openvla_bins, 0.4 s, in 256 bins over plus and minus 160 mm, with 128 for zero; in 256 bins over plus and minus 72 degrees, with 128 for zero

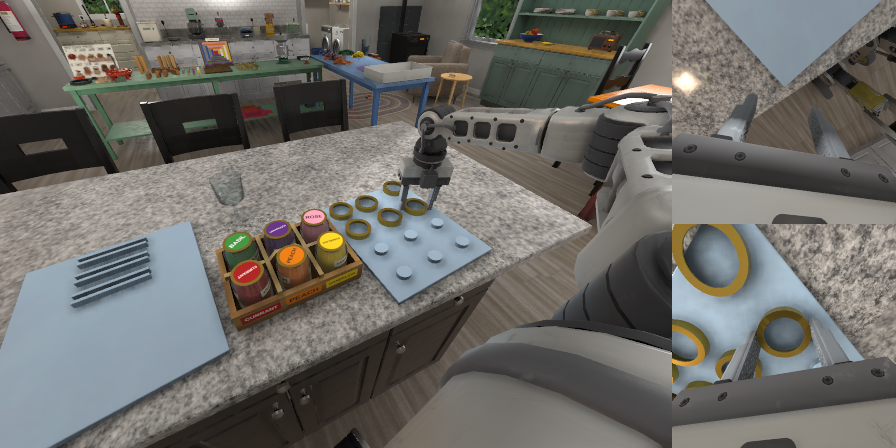R 206 -51 660, 0 75 67, 100 0 0, 59. L -437 198 198, 10 69 72, 92 21 -32, 62. Base. Head -35 42. Camera 425, 0 -75 -66

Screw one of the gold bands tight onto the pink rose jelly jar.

128 128 128 128 128 128 106 195 93 178 153 166 129 145 128 128 128 128 128
